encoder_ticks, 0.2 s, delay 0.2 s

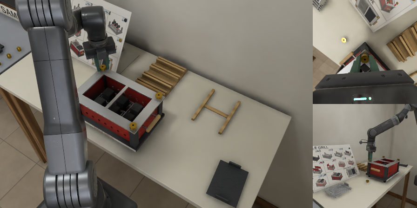R joints -39 41 81 0 59 166, 508 284 157, 0 0 -100, 80 -60 0, 25. Torso joints 533. Base. Camera -95 -343 984, 53 33 -78, 55 -84 2
1599,2513,2964,2047,2715,3937,25,533,0,0,2048

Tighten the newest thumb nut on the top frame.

1599,2513,2963,2047,2715,3485,40,533,0,0,2048
